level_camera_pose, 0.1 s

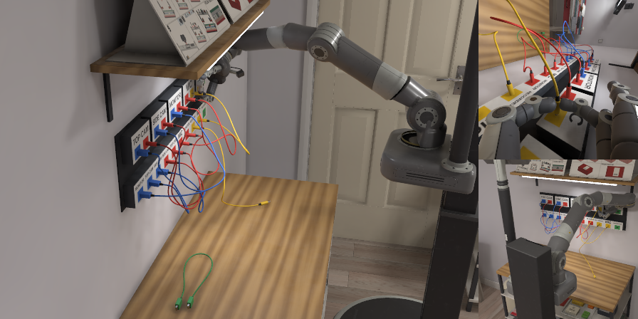R -127 627 1854, -38 45 -81, -10 -89 -44, 3, tips 0 -15 156, 30 98 175, 0 11 159, -30 98 176. Base. Camera 1852, 0 42 91, 100 -1 0
R468657713462545419490411456003t500500500i500500500m500500500r500500500 B500500500

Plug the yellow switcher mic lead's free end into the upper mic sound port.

R467656714461545419489411456000t500517490m500472479
